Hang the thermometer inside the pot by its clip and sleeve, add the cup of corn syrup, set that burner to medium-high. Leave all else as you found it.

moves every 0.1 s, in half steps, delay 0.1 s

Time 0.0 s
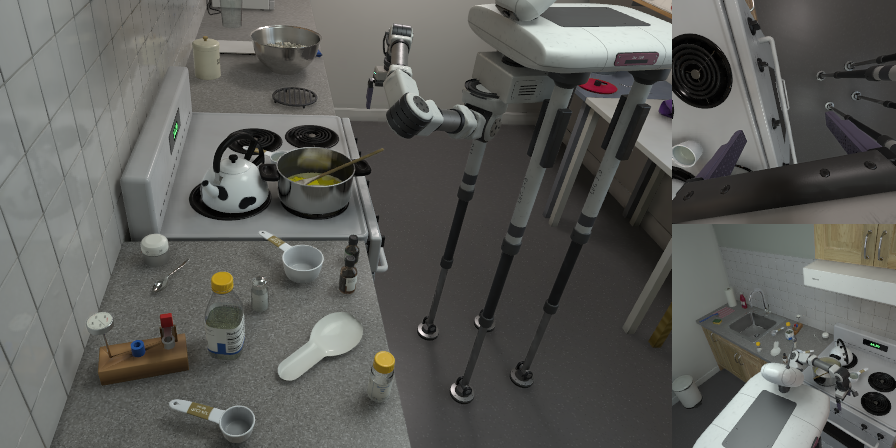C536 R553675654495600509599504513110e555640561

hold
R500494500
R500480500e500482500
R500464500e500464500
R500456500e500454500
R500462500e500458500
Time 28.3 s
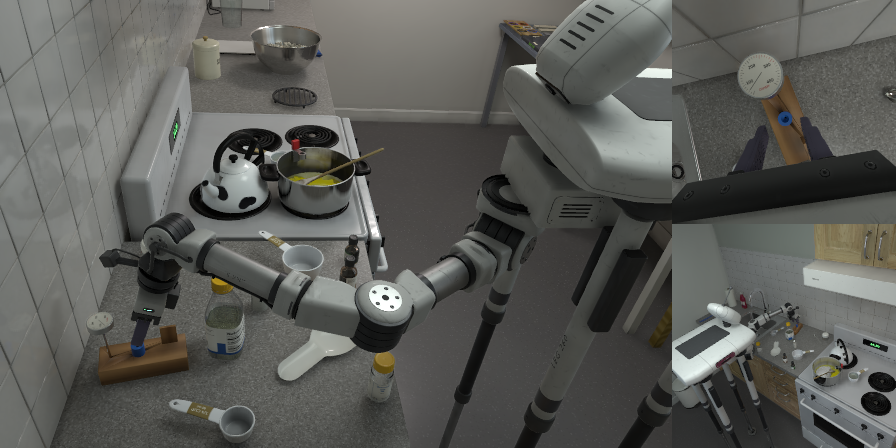C536 R421695423466594496488500599046e526654401

R492542497502498501500
R496536499
R497530501
R497518501
hold
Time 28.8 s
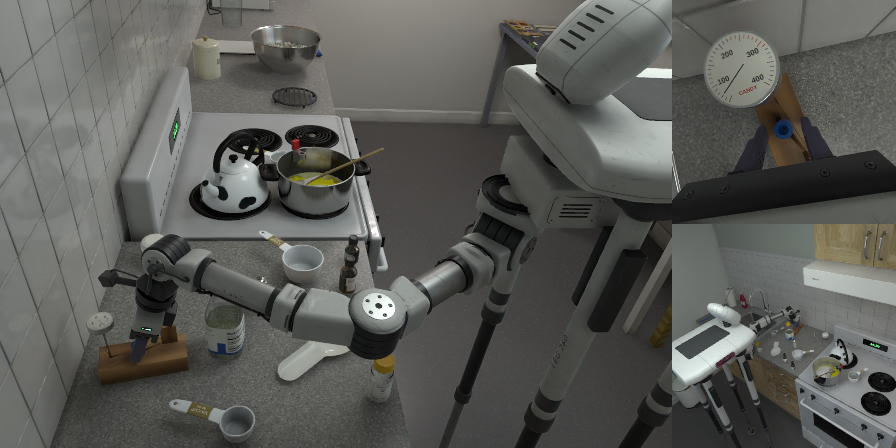C536 R419705423466594497488499599046e526660402

hold
hold
R500500500500500500472
hold
hold
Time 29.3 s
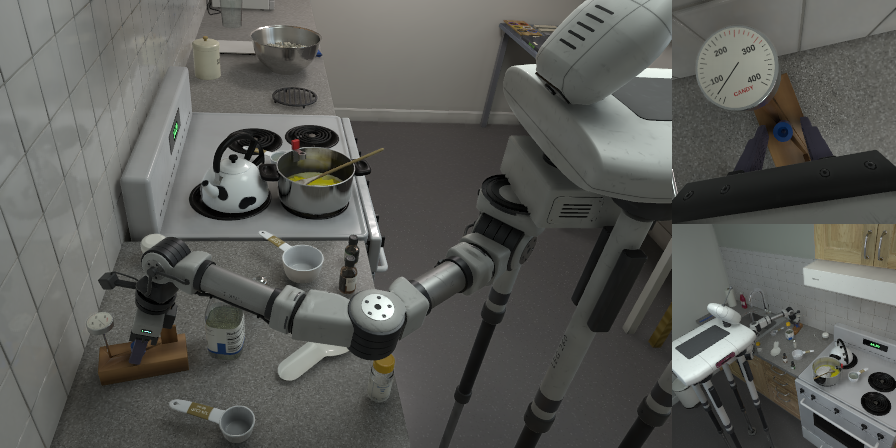C536 R418706423466594496488499599046e525660402

hold
hold
hold
R500492500
R500478500500500500493
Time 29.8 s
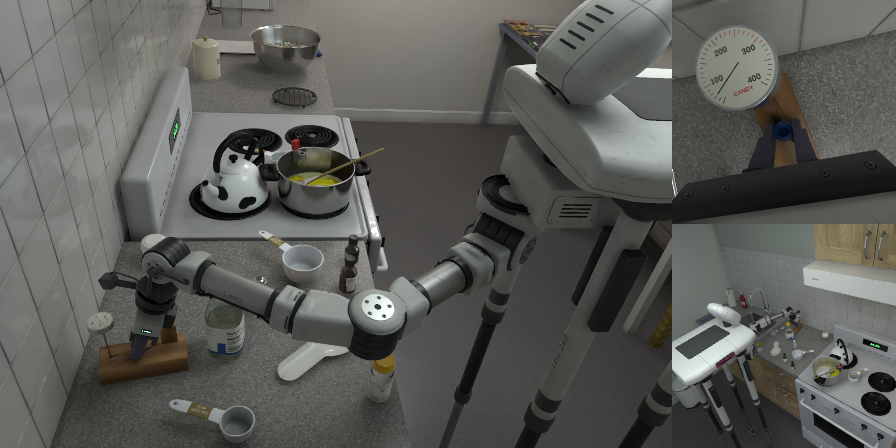C536 R418706423466594497488499599023e525660402

R500456500500500500504
R501434503
R510428521498504499500
R523438555498510499500
R536454583500516500500
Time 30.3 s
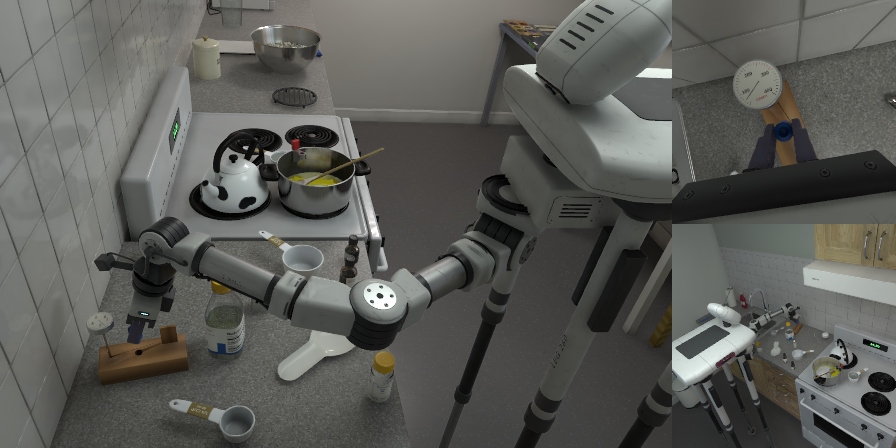C536 R419694425466594497489499599023e525654402

R543466597501518498500
R545474601501518498500
R545478601501518498500e492496509
R545478601501518498500
R545476601501518498500
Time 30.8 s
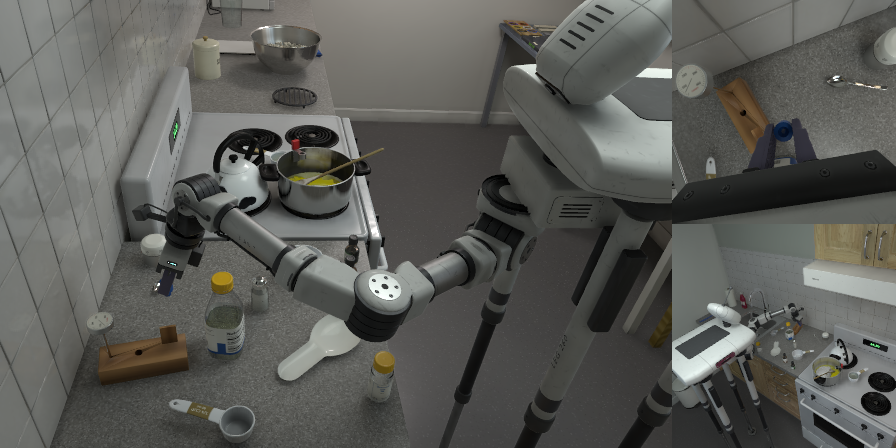C536 R430685448466594501504500600023e525650402

R545476601500518500500
R545476601500518500500
R544476603501518498500
R543476600499518497500
R545476601498518499500
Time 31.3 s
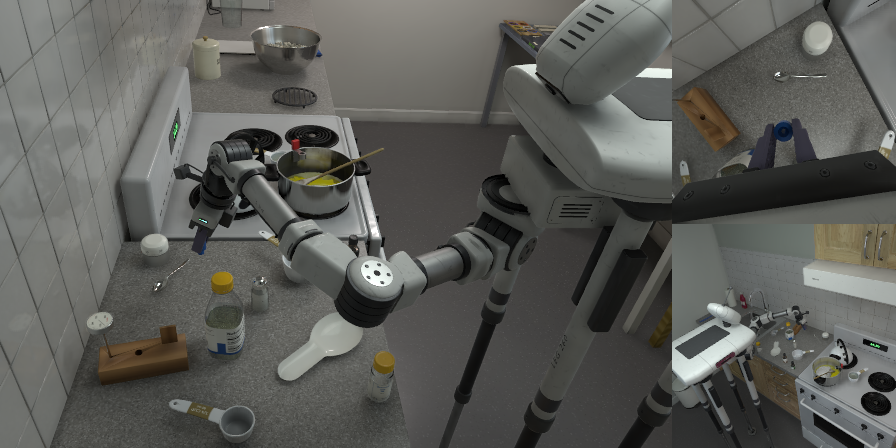C536 R441679475467594507519500598023e522646407

R545476601500518500500
R545476601501516498500
R545476601501518498500
R545476601500518500500e474490552
R545476601500518500500
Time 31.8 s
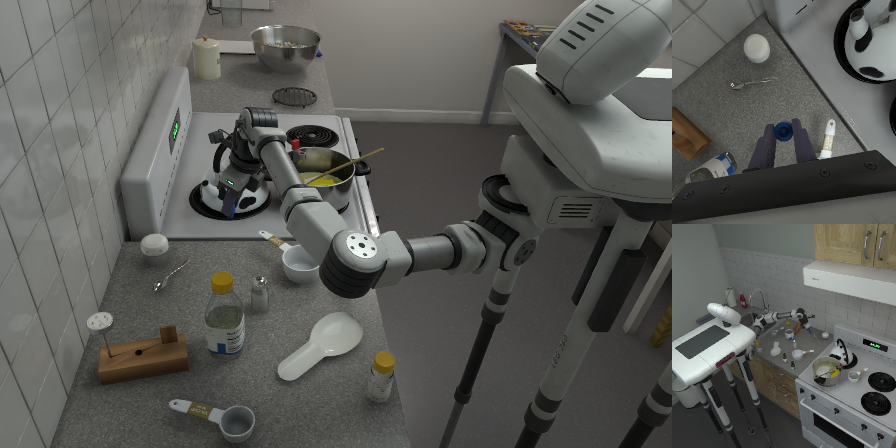C536 R453673501469594511535500594023e515641419

R545478601500518500500
R543476600500518500500
R543476600500518500500
R545476601501518498500
R545476601501518498500
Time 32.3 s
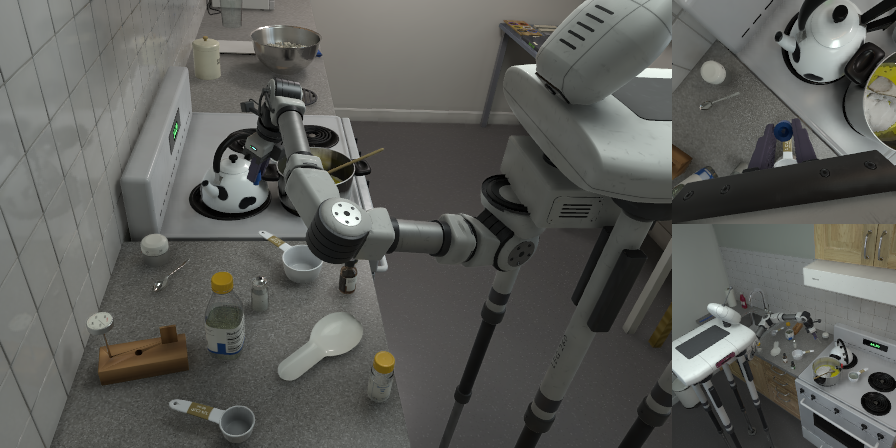C536 R465667527471595516549500587023e509637435

R545476601500518500500
R545476601500518500500
R545476601500518500500
R545476601500518500500
R545476601500518500500
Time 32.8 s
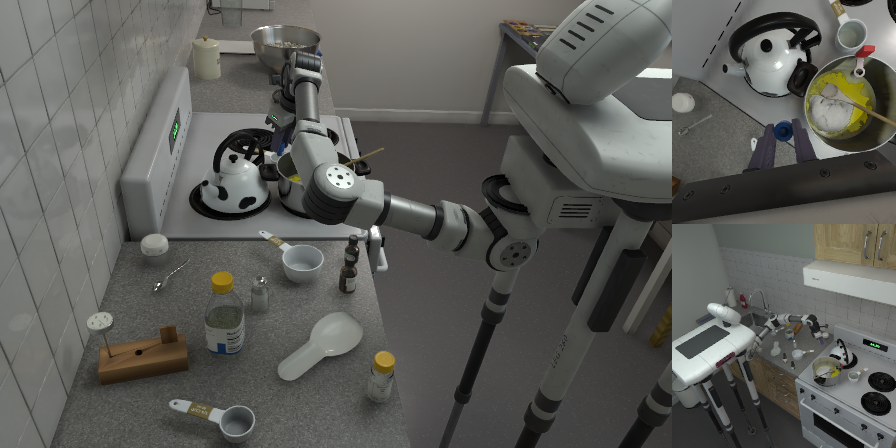C536 R477660553475595520563500578023e507632456

R545478601500518500500e508492591
R545478601501518498500e513496591
R544494598501516498500
R540518593502516501500
R532548573502514501500
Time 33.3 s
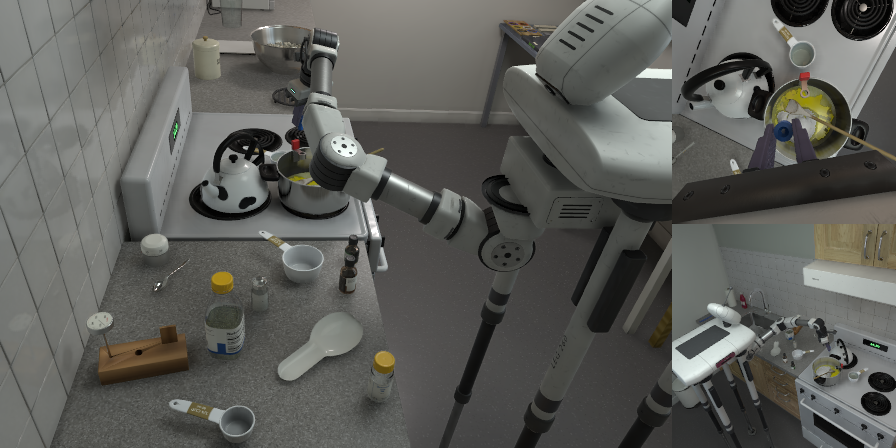C536 R488655579480595523574499567023e510629480

R519570542
R509572518500504500500
R504556505
R500532500
hold
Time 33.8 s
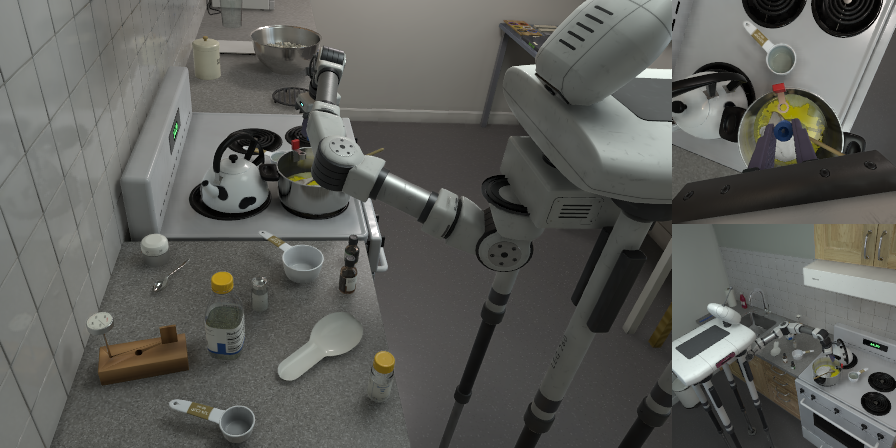C536 R493670590481595525579500562023e510636487

hold
hold
R495508507500500500490
R489516516
R480528525
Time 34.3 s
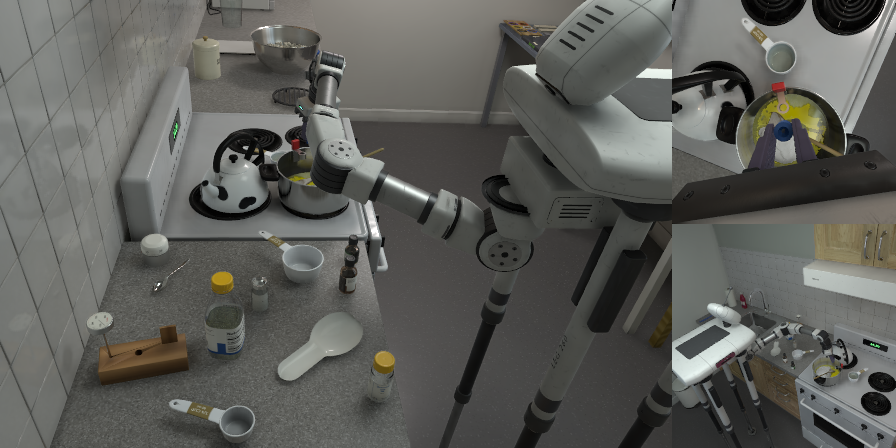C536 R493672590481595525579500562023e509637487

R478532529
R483534522502500501500
R490530510
R498526503
R500524500
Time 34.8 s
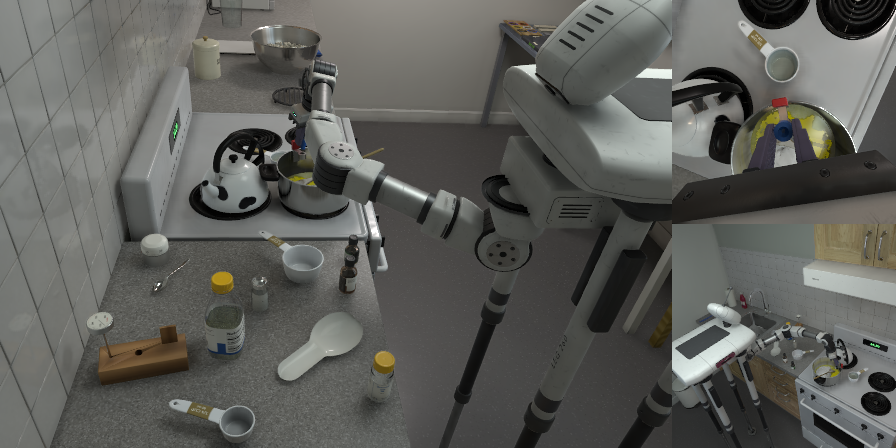C536 R489680595481595525579499562023e510641492

R501524498
R501522498
R500522500502500501500
R499524502503500502500
R499526502503500502500
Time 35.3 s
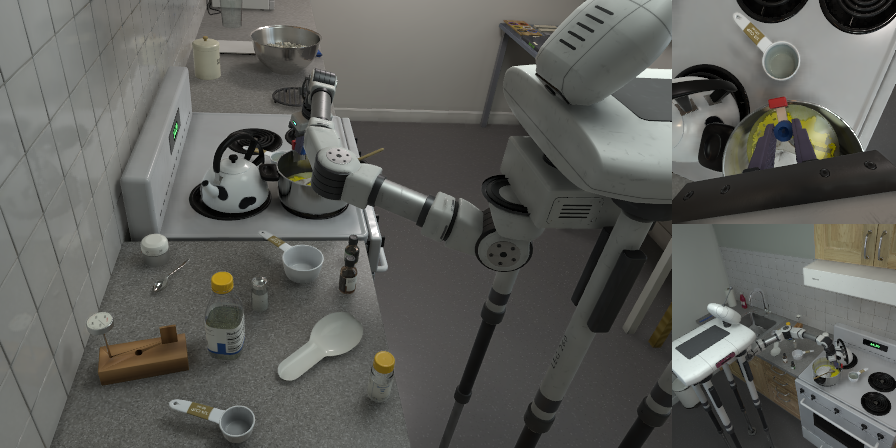C536 R489686595480595526579500562023e509644491

R499524502503500502500
hold
hold
R499514502
R500508500
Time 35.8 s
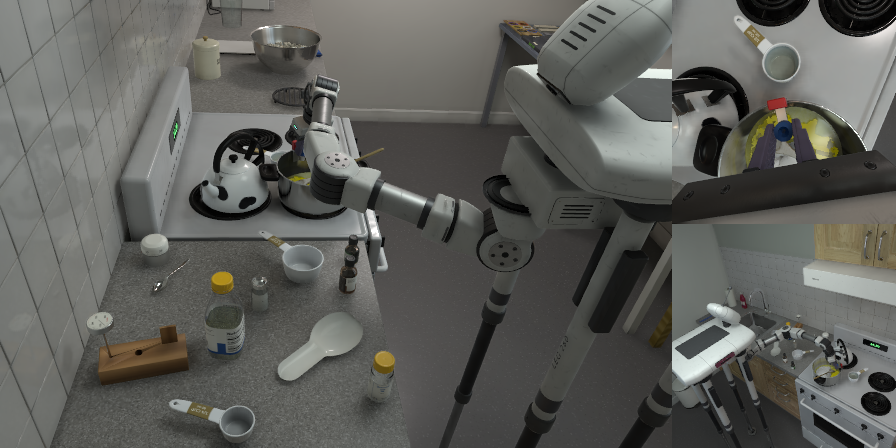C536 R489687595478593529579499562023e508645489

R500502500
R500500500497500498500
hold
hold
R500500500498500499540
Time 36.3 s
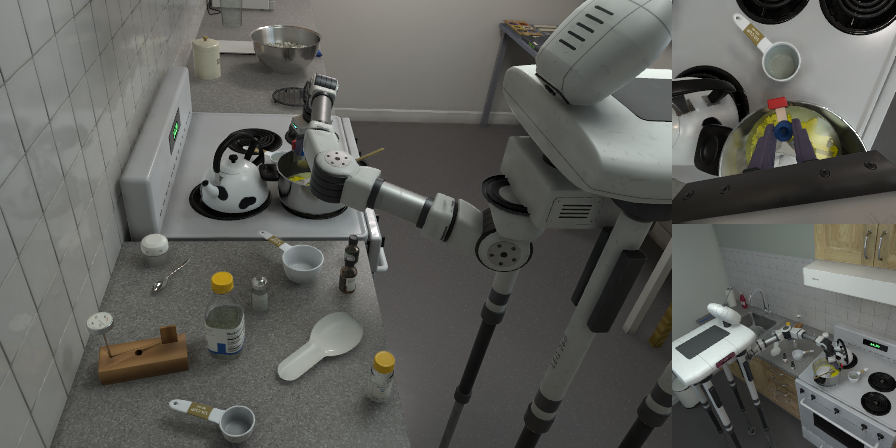C536 R489687595479594527579500562023e509645490

R500500500500500500540
R500500500500500500540
R500502500500500500540
R500500500500500500537
R500500500
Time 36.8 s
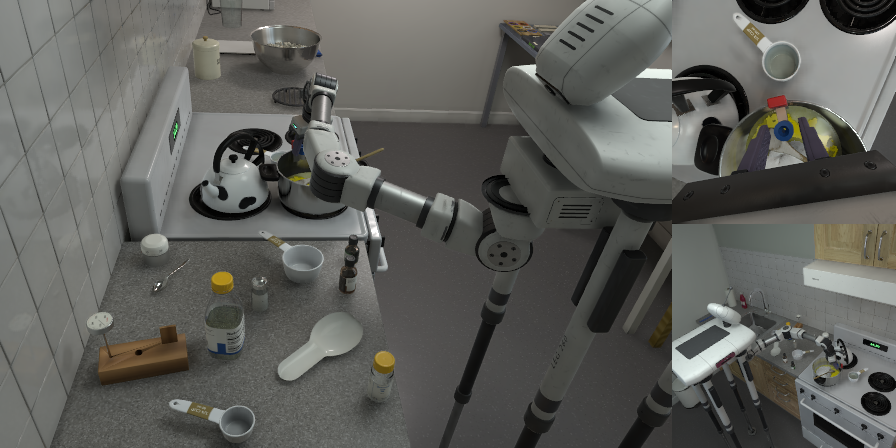C536 R489687595479594527579500562047e509644490

hold
hold
hold
hold
R500498500
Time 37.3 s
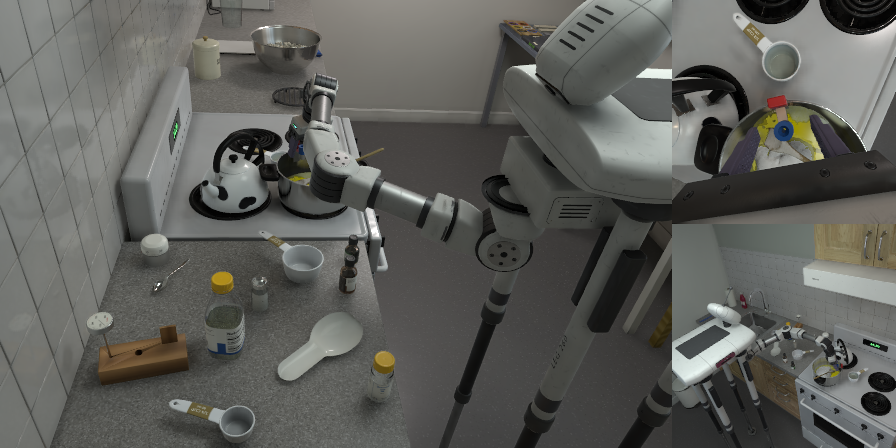C536 R489687595479594527579500562070e509644490

R500484500
R499468497
R495454489500498500500
R488450472500494500500
R473466440500488500500
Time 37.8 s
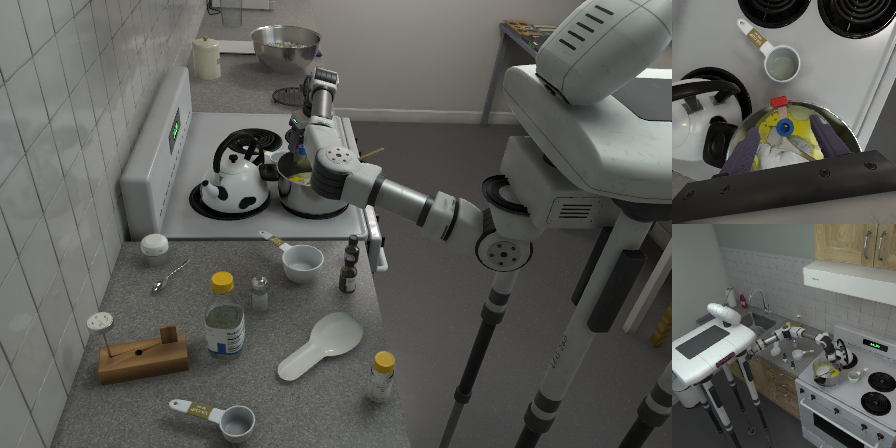C536 R489681595479594527578500562070e509642490

R460486410501482503500e481498419
R453498392501480503500
R453500388501480503500
R454500391501480503500
R454498391501480503500
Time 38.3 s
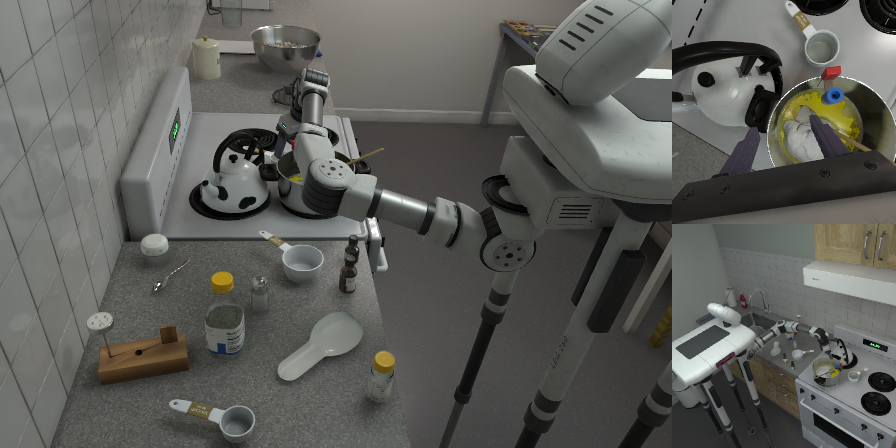C536 R479677573473593524568500573070e505640470

R454500391500480500500
R454500391500480500500
R454500391499480502500
R454500391501480503500
R454500391501480503500
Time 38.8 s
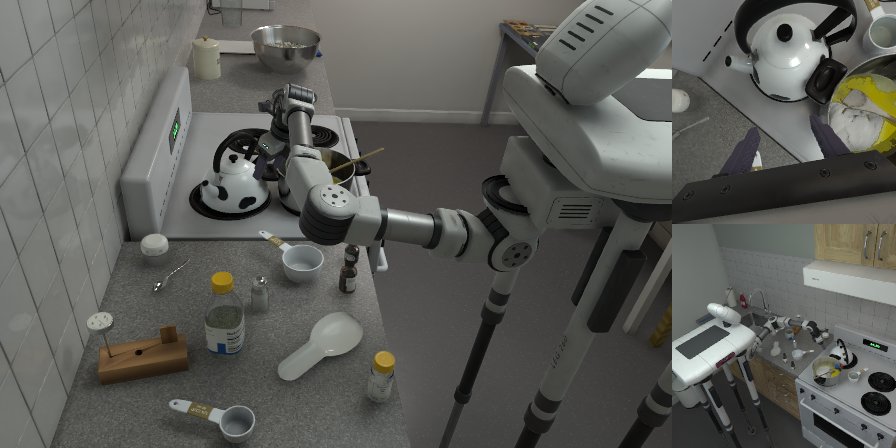C536 R467677544468593520554501584070e506640446

R454500391501480503500e519510426
R455498392501480503500
R455498392501480503500
R454500391499480502500
R454500391499478502500
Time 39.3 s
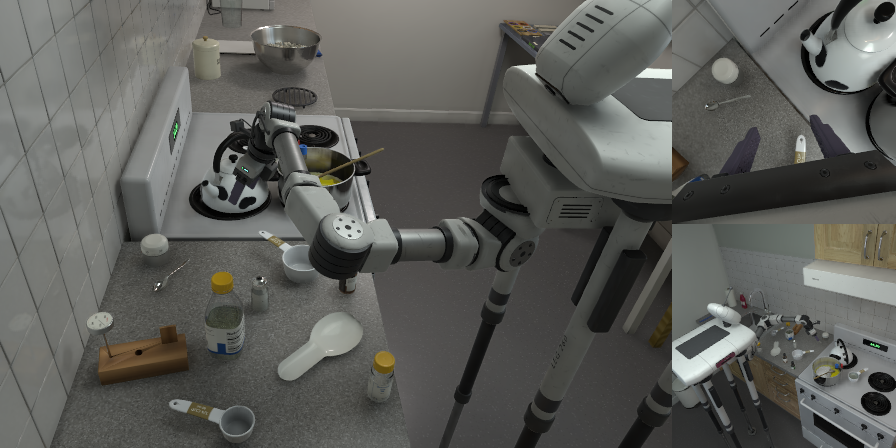C536 R455676516462591514538501592070e512641426

R454500391501478503500
R454500391501480503500
R454500391501480503500
R454500391501480503500
R454500391501480503500
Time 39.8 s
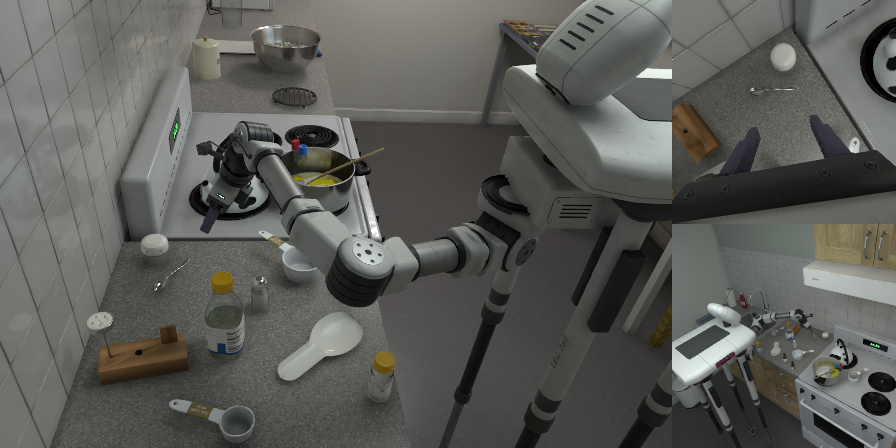C536 R442676488458591507521501598070e519642412

R454498391501480503500
R454498391501480503500
R455498392501480503500e515510479
R457500390501478503500
R455500389501478503500
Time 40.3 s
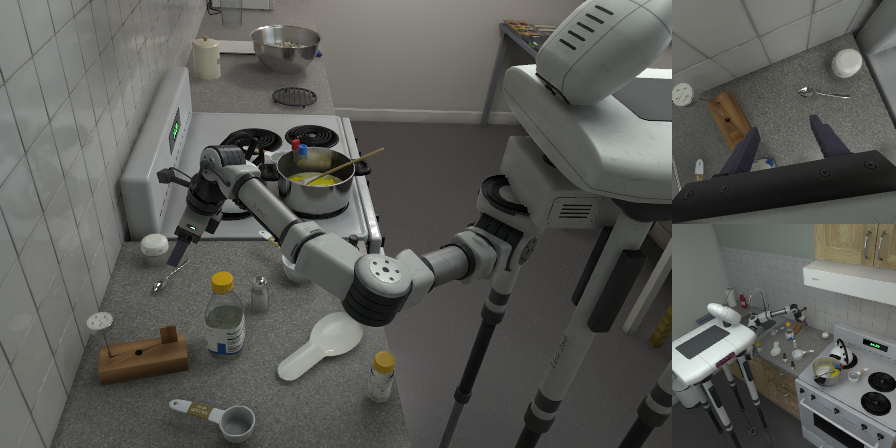C536 R431676459456590501503501600070e525644404

R455500389501480503500
R455498392501480503500
R458500398499480502500
R462498411498484503500
R472498432498488503500
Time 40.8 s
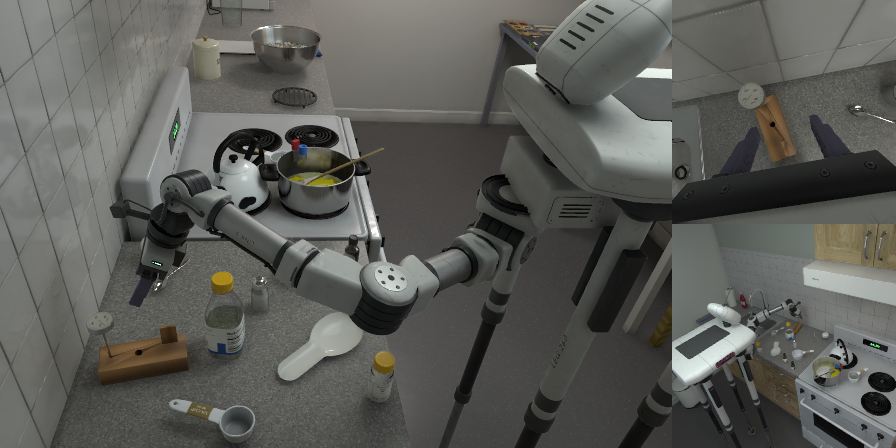C536 R419676431455589493484500599070e527645401

R481498453501492503500
R490500479
R496500495500498500500
hold
hold
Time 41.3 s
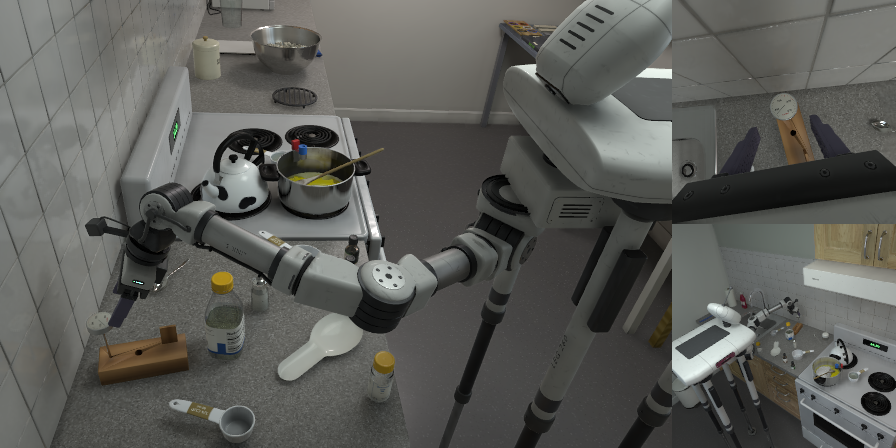C536 R415676421454588490478500598070e526645402

R489506498
R476512496
R465522495
R460528494499500502500
R466532496
